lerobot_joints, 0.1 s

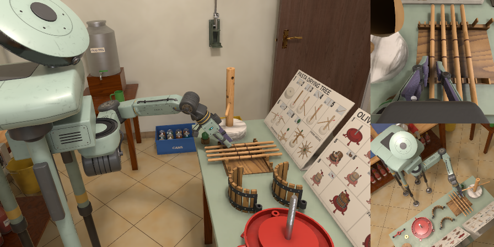R joints -88 88 79 126 -78 -67 -28, 720 144 44, 60 -12 -79, -20 -98 0, 18. Torso joints 557. Base. Camera 302 -783 648, 22 86 -45, 96 -28 -5
{"j1.pos": -88.5, "j2.pos": 87.6, "j3.pos": 78.6, "j4.pos": 125.6, "j5.pos": -77.6, "j6.pos": -66.7, "j7.pos": -27.9, "grip.pos": 15, "t1.pos": 557.3, "forward.pos": 0.0, "left.pos": 0.0, "turn_left.pos": 0.0}

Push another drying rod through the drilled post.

{"j1.pos": -88.2, "j2.pos": 86.6, "j3.pos": 79.6, "j4.pos": 125.3, "j5.pos": -76.2, "j6.pos": -65.9, "j7.pos": -28.0, "grip.pos": 15, "t1.pos": 557.3, "forward.pos": 0.0, "left.pos": 0.1, "turn_left.pos": 0.0}
